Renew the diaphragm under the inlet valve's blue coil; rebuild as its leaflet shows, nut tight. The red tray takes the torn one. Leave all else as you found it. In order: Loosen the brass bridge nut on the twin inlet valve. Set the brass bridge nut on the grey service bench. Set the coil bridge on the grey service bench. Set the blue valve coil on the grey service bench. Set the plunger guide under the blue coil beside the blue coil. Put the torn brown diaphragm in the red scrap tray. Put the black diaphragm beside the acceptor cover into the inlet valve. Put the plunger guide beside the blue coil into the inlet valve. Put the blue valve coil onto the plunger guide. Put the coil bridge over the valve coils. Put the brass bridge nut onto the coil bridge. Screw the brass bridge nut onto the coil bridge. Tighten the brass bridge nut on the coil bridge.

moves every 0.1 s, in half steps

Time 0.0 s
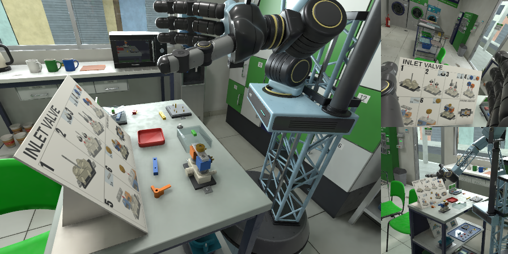C530 R493510343401507487486474595152t500408676i530590678m500590678r470590678e579425433

hold
hold
R499500498500498500500
R499502494499496498500
R499502489499494498500
R499502485497492499500
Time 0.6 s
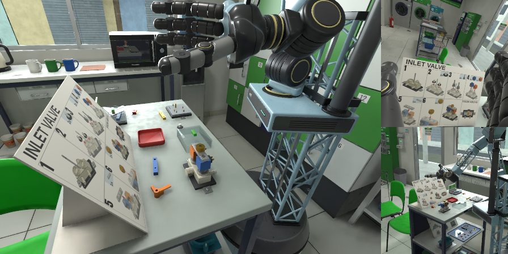C530 R493510341401507484483474595152t500408676i530590678m500590678r470590678e579425433

R500504482496488497500e514496502
R501506479497486495500e521494503
R503506476497484495500e518496504
R502510474496482493500e516496505
R503512471498480492500e520494508
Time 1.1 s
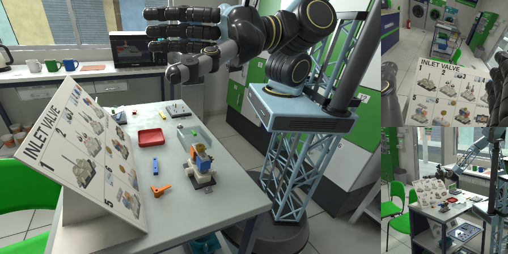C530 R493512334405511470468479592152t500408676i530590678m500590678r470590678e582424434

R508512471499478489500e522494509
R511516472501478488500e523494511
R511518474501476488500e525494510
R515520477502476486500e526494511
R518524482505478484500e527494513
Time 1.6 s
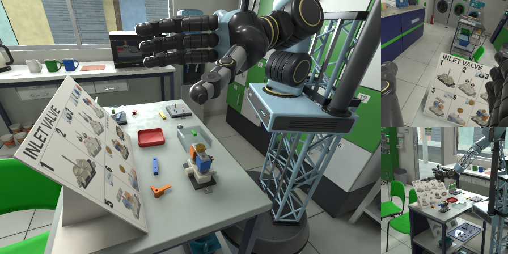C530 R496517326414520453449482584152t500408676i530590678m500590678r470590678e588423436

R520528487507478483500e525494514
R523528493508478480500e527494518
R527530500510478479500e527494518
R528534506511480478500e527496518
R527536513514482479500e526496516
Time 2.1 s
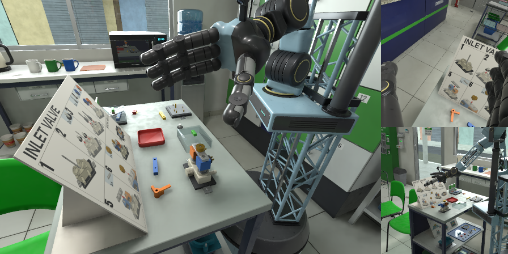C530 R503527325432540439430487570152t500408676i530590678m500590678r470590678e594422440

R525538523516484478500e524496517
R527536531516488478500
R526538538518490478500
R525538545520492478500
R524536551520494478500
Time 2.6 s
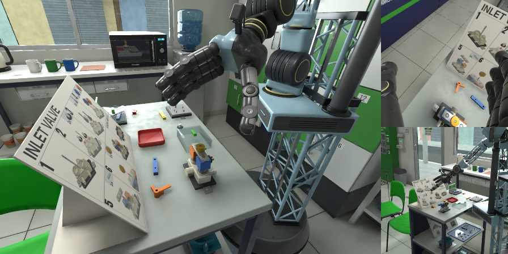C530 R511538335448562441421491561152t500408676i530590678m500590678r470590678e600421444

R522532556521494480500
R519530560522496482500
R518528562520498483500e514500520
R516524562519500484500e513500520
R518524570522502482500e514500522
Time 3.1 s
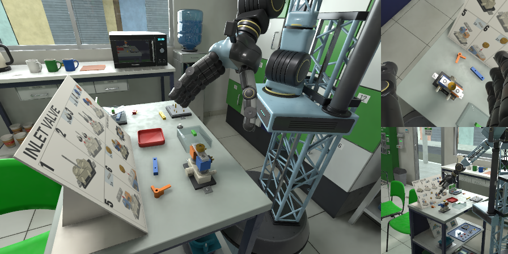C530 R517546351461579453419494558152t500408676i530590678m500590678r470590678e605420449

R515518564520502486500e511500517
R512516554519502488500e508498512
R509514549517504489500e507500510
R507510544513504491500e506500508
R506506538512502494500e504500507
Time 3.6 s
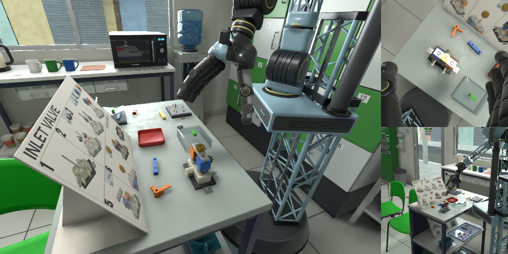C530 R520550365468588466420493559152t500408676i530590678m500590678r470590678e608420454

R506506529511502495500
R504504521507502496500
R502502513
R501500506502500499500
R501500502502500499500
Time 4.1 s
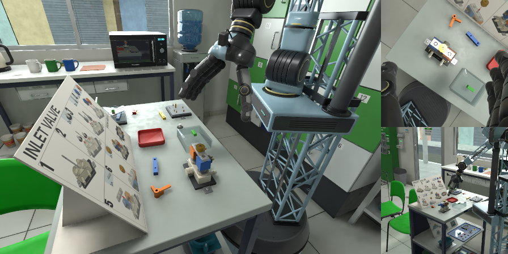C530 R521551370470590470420493560152t500408676i530590678m500590678r470590678e609420455

hold
R500500500
hold
Ri500503499r500503499
Ri500512494r500512494
Ri500524487r500524487
Ri500520489r500520489
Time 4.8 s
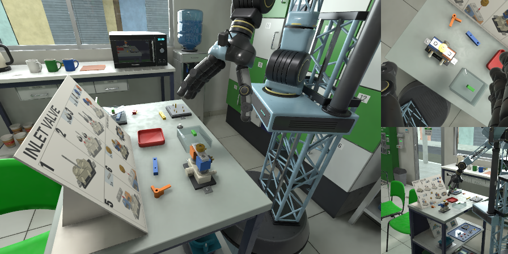C530 R521551369470591471420493560152t500407676i530601673m500590678r470601673e609420455

Ri500520487r500520487
Ri500515489r500515489
hold
hold
R500500500500502500500
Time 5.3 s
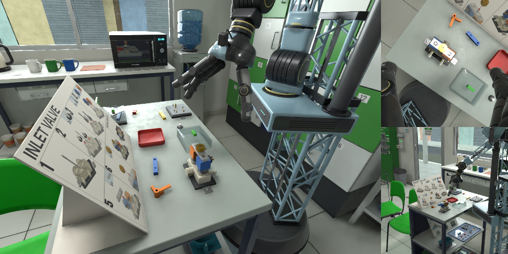C530 R521551369470591471420493560152t500407676i530623659m500590678r470623659e609420455

R497506499501508497500t500504500m500496500
R495512496502516495500t500507500m500493500
R492520488502526490500t500510500m500490500
R490526485502536486500t500511500m500490500
R487532484503544483500t500510500m500490500
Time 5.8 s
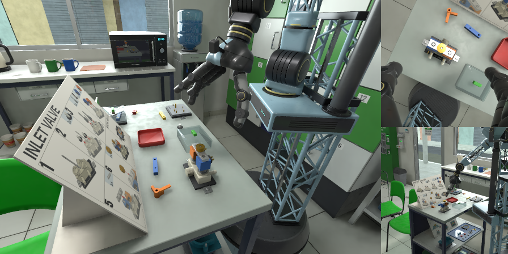C530 R520555368471593477433497574139t500417676i530623659m500580679r470623659e603420449

R486536485504548482500t500508499m500490499
R486536482504548482500t500506499m500490499
R486536482503548480500t500506499m500490499
R486536485503548480500t500507500m500489500
R486536485504548482500t500508500m500489500
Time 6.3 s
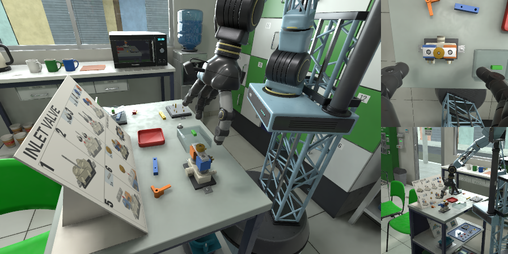C530 R516564364481598491469503595115t500427676i530623659m500566678r470623659e588423435

R485536483503548483500t500508500m500488501
R485536483503548483500t500509500m500488500
R486534487503544483500t500509500m500488498
R487530488503538485500t500509500m500488493
R491522491501530488500t500509500m500489488
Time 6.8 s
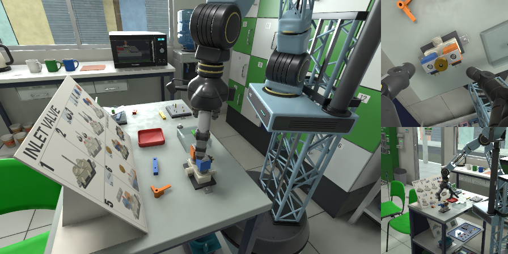C530 R512575359496600500517501598083t500439676i530623659m500545676r470623659e574429422

R495514494501520493500t500509500m500489485
Rt500509500m500490489
Rt500509497m500490494
Rt500510492m500497498
Rt500511487m500498499
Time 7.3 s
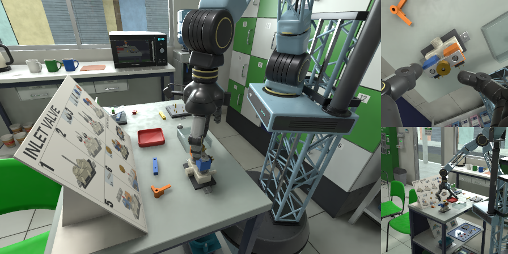C530 R512576359500600500526500597054t500453674i530623659m500530661r470623659e572430420

R500500500t500511484m500498499
Rt500511488
Rt500509494
Rt500504501m500496498
Rt500505502i500499501m500483493r500499501
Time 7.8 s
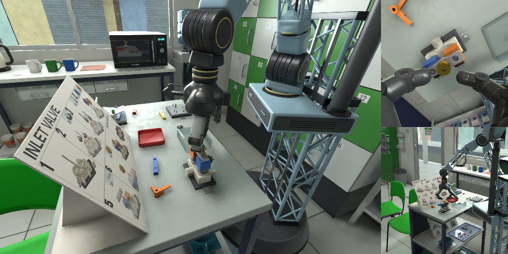C530 R512577359500600500526500597037t500468658i530623659m500528660r470623659e572430420

R500502500t500495501i500502498m500500501r500502498
R500510500t500499499
R501520502t500502499m500507504
R501526502t500507499m500499501
R498524501t500510499m500493500
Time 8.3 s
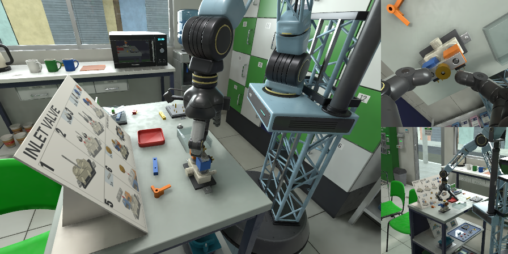C530 R512580359500600500526500597033t500469658i530622659m500526660r470622659e570431418

R500514500t500512499m500490500
R500504500t500510500m500495500
Rt500498499
Rt500503497i500499500m500489494r500499500
Rt500507494i500496503m500482489r500496503
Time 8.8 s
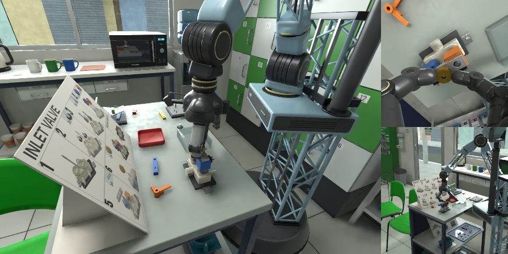C530 R512582359500600500526500597021t500475658i530621660m500520660r470621660e569432417

Rt500511494i500493506m500480488r500493506
Rt500513494i500494505m500480489r500494505
Ri500495503r500495503
Ri500495503r500495503
Ri500497502r500497502
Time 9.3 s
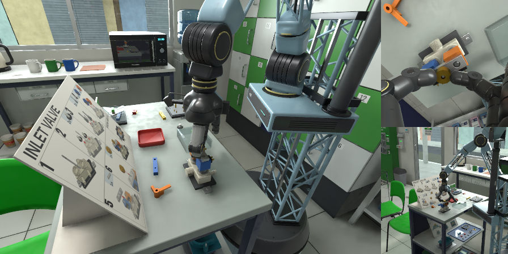C530 R512582359500600500526500597018t500476657i530607671m500518659r470607671e569432417

R500500500500484500500
R498500501499448498500
R498500501499420498500
R498500501500412500500
R498500501500410500500
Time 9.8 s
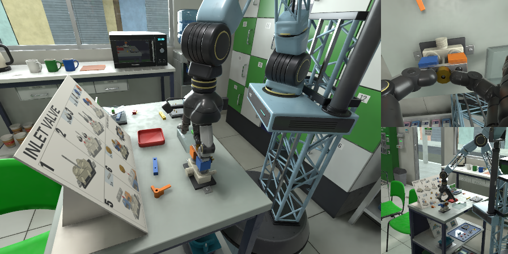C530 R511582359500600500474500597018t500477657i530606672m500518659r470606672e566432420

R497500499499410498500
R497500499499410498500
R499500498498410501500
R499500498498412501500
R499500498499412498500
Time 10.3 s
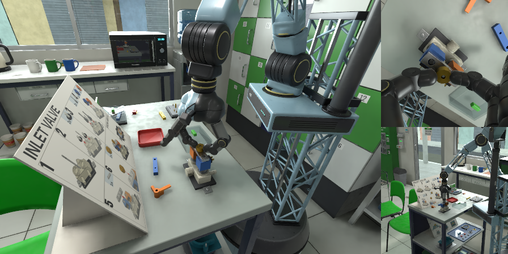C530 R511582359499600500410500543018t500477657i530606672m500518659r470606672e562433424

R499500498501410497500
R499500498500410500500
R501500497500410500500
R501500497499410498500
R501500497499408498500
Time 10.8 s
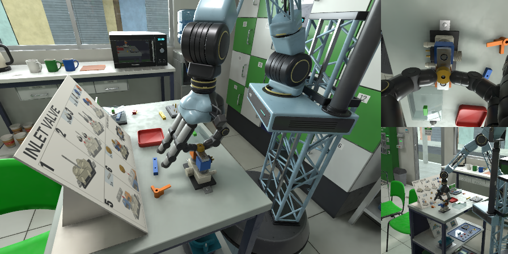C530 R511582358500600500409500459018t500477657i530606672m500518659r470606672e556434429

R502500499500406500500
R502500499500406500500
R502500499500408500500
R502500499499408498500e467514528
R502500499499408498500
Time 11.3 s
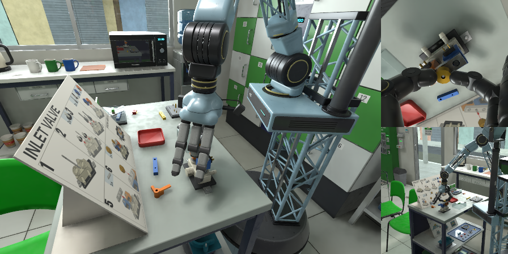C530 R511582358500600500475500403018t500477657i530606672m500518659r470606672e549436436

R502500499500406500500
R503500501500406500500
R503500501500406500500e460518532
R503500501500404500500
R503500501500402500500
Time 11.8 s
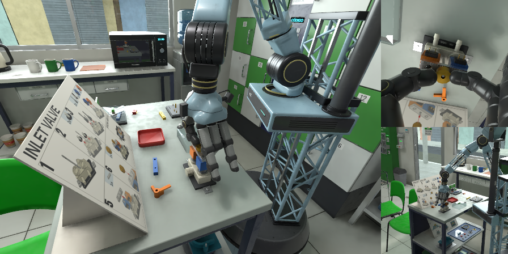C530 R512582358500600500561500421018t500477657i530606672m500518659r470606672e539441444

R503500501500402500500
R503500501500404500500
R501500502500404500500
R501500502499404498500e450540539
R501500502499406498500
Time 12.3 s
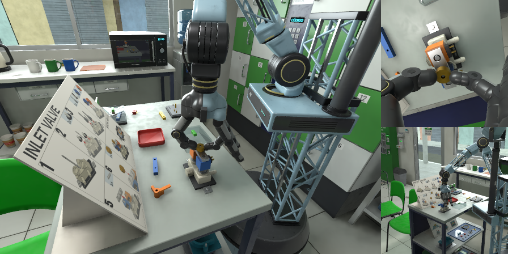C530 R512582358500600500600500502018t500477657i530606672m500517659r470606672e527449453

R501500502500406500500t500507497i500501499m500487494r500501499
R501500502500406500500t500501499i500501500m500497499r500501500
R499500503500414500500t500499500m500501500e456546532
R500500500500448500500i500502499r500502499
R500502500500482500500t500499500
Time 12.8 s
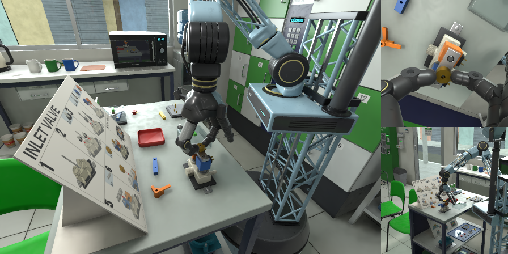C530 R512582359500600500572500570021t500475657i530605672m500519660r470605672e516460461

Rt500499500i500499501m500500499r500499501
Rt500496500i500499500m500503500r500499500
Rt500494500i500508494m500507499r500508494
Ri500508494m500507500r500508494
R500500500500504500500t500498501i500517487m500504500r500517488
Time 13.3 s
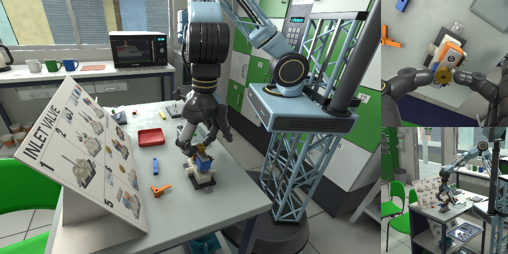C530 R512582359500600500569500572029t500471657i530605672m500524660r470605672e516460461

R500500500500534500500t500502501i500514490r500514490
R502500499500570500500i500511492
R502498499500588500500m500499500
R500498500500592500500i500505496r500506494
R500498500500594500500i500505495
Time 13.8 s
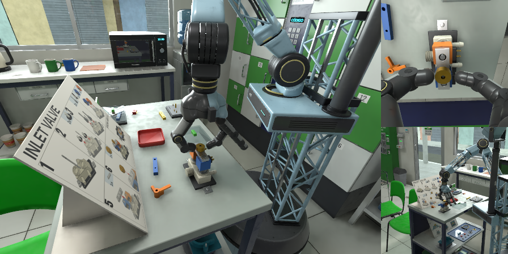C530 R512582358500600500598500518030t500472658i530619662m500526660r470620661e525451455

R502498499500594500500i500505495e544464468
R502498499500596500500i500505496
R499500498500596500500
R499500498502596499500r500501500
R497500499502596499500
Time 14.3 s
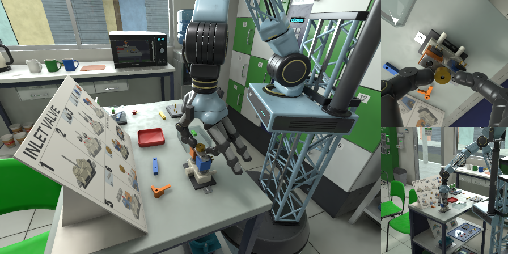C530 R512582358500600500573500432030t500472658i530624658m500525660r470625656e537442445

R498500501500596500500
R500498500501596502500e536480473
R500498500501596502500
R498500501500594500500
R498500501500592500500
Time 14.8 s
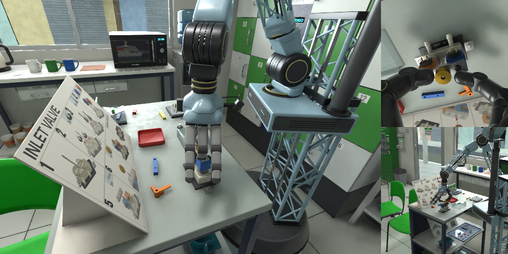C530 R512582358500600500490500401030t500472658i530625657m500525660r470625657e547437437

R498498501500592500500
R498500501500592500500
R499500503501592502500
R501500502501592502500
R500498500500592500500
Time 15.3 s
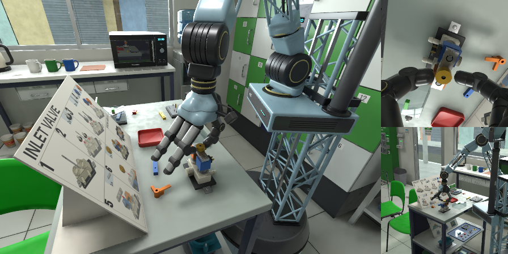C530 R511582358500600500416500445030t500472658i530625657m500525660r470625657e555434430

R498498501500592500500
R499500503500592500500
R501500502500592500500
R501500502501592502500e517496485
R501500502501590502500
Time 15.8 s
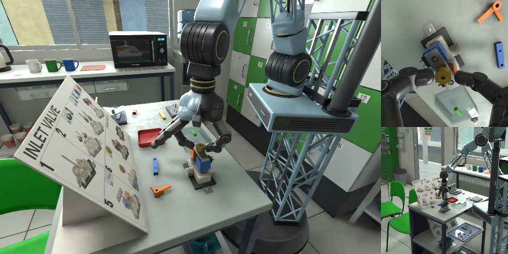C530 R511582358500600500403500523030t500472658i530625657m500525660r470625657e561433425

R501500502500588500500
R501500502500588500500
R501500502500588500500
R503500501500588500500
R503500501503586501500
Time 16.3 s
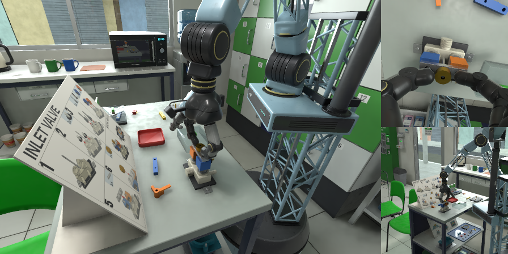C530 R511582359500600499453501588030t500472658i530625657m500525660r470625657e566432420

R500500500503586501500t500502500m500498501
R500500500500588500500t500505500m500496501
R501498502500586500500m500495500
R503498501501558502500t500504500m500495500
R500500500501522502500t500500499m500499499
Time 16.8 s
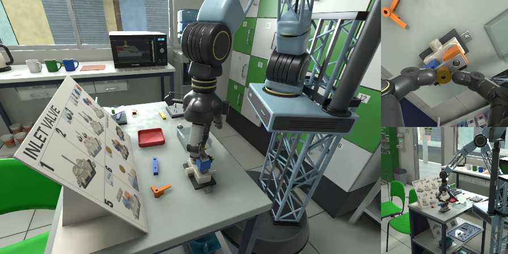C530 R512582358500600500535500594023t500475659i530625657m500521660r470625657e570432416

Rt500501498i500498502m500497498r500499501
Rt500503497i500494505m500494497r500495504
R501500502500496500500t500505497i500493506m500492496r500491508
R500498500500468500500t500503498i500493506m500496498
R500498500499434498500t500504499i500492506m500497499r500492506
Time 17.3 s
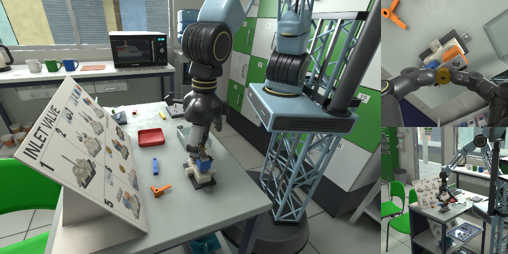C530 R512582359500600500527500596020t500475657i530619662m500519659r470618663e570432416

R498498501499416498500t500503500i500492506m500498500r500493505
R498500501500410500500t500503499m500497499r500494504
R498500501500410500500t500504499i500492505m500495499r500493505
R498500501499412498500t500504498m500494497r500492505e476502523
R498500501499412498500t500505498i500493504m500493497
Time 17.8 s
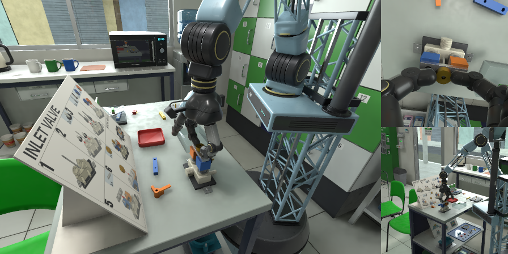C530 R511582359500600500446500584020t500476658i530607670m500519659r470607670e565432421

R498500501497412499500i500493504
R500500500498412501500i500493504r500496502
R500500500500410500500t500506498i500494503m500493497r500496502
R500500500500410500500
R499500498499408498500i500497501r500496502
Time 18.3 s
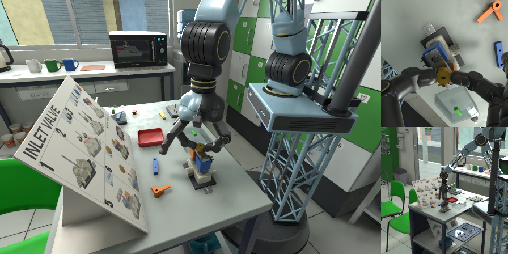C530 R511582358499600500401499514019t500476658i530598675m500519659r470601674e560433426

R500500500499408498500i500497501
R500502500500408500500
R502500499500408500500
R502500499499408498500e468510525
R500502500499408498500i500499500m500492497r500498500
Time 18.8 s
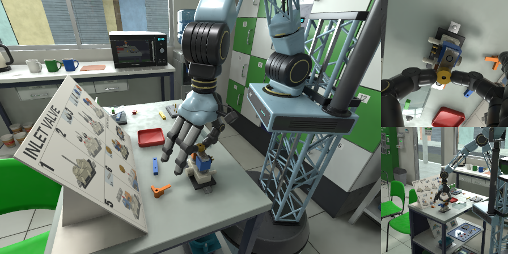C530 R511582358500600500427500432019t500477658i530596676m500519659r470598675e554435431

R500500500500408500500
R502500499500408500500
R502502499499408498500r500498501
R502502499499406498500
R502502499500404500500
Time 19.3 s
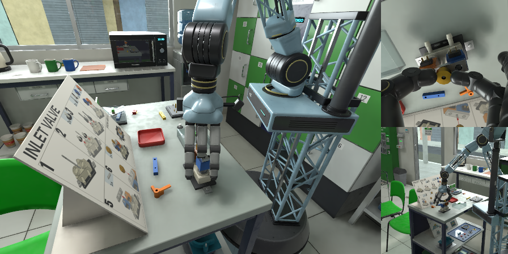C530 R511582358500600500498500400019t500477658i530594676m500519659r470595676e546437438

R502500499500404500500e462520531
R502502499500404500500
R503502501500402500500
R503502501500402500500
R503502501500404500500
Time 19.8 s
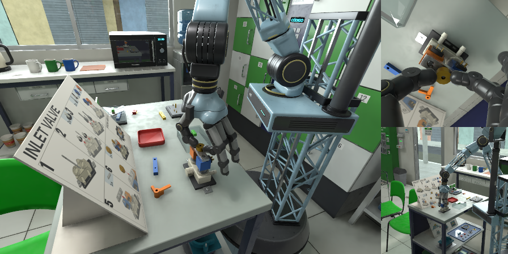C530 R512582358500600500584500446019t500476658i530595676m500519659r470594676e535443447

R503502501500404500500e449536537
R501502502500404500500
R501502502499406498500
R501502502500406500500t500504498m500494497
R501502502500406500500t500501499m500498499
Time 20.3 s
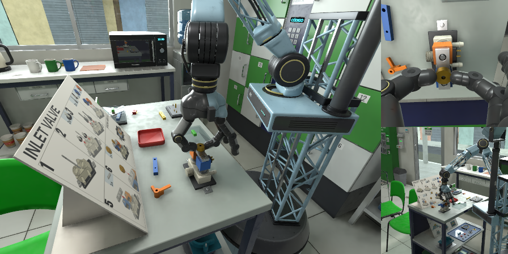C530 R512582358500600500597500525019t500476658i530595676m500519659r470594676e522454457

R501502502500414500500t500499500m500499500
R502502499500472500500m500501500
R502502499500546500500t500499500
R504500498500586500500t500499500m500501500e537462472
R502500499502594499500t500497500i500502499m500503500r500502499
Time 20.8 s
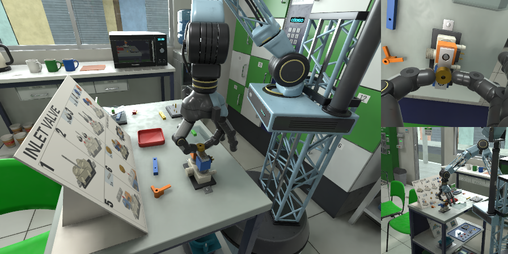C530 R512582358500600500593500536023t500474658i530595676m500520660r470594676e522454457

R500500500502594499500t500496500m500505500
R500500500500596500500t500496499
R500498500500598500500t500498500i500508496r500508496
R500498500500596500500t500501500i500518490r500518490
R499498498501596502500i500520488r500520488
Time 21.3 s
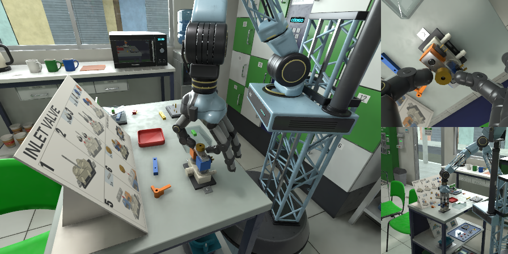C530 R512583358500600500589500455031t500470658i530600674m500525660r470599674e535444447

R499500498501596502500i500518488r500518488
R499500498500596500500i500511492r500513490e535482471
R498498501500596500500i500508494r500509493
R498498501500596500500i500505496
R500498500500594500500
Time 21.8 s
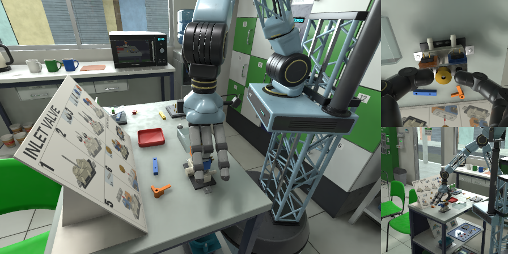C530 R511582358500600500517500401030t500472658i530622659m500525660r470623658e545438438

R498500501500594500500
R498500501500592500500i500501499
R500500500500592500500
R498500501500592500500r500500499
R499500503502592499500
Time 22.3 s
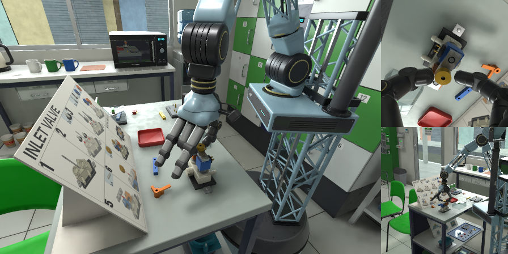C530 R511583358500600500427500432030t500472658i530625657m500525660r470624658e554435431

R499498503503592501500r500501499e520494483
R501498502501590502500
R501500502500590500500
R501500502500592500500
R498500501501592502500
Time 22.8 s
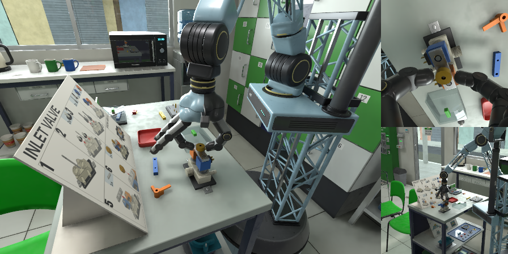C530 R511582358500600500401500513030t500472658i530625657m500525660r470625657e559433426

R501500502501590502500
R501500502500588500500
R501500502500588500500
R501498502501588502500
R503498501501588502500
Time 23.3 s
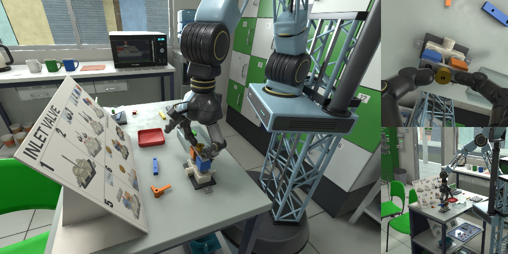C530 R511582359500600500446500584030t500472658i530625657m500525660r470625657e565432421

R503500501500588500500
R500500500500588500500t500502500m500498500
R500500500502588499500t500505500m500495500
R502500499503584501500
R500500500501556502500t500504500m500495500
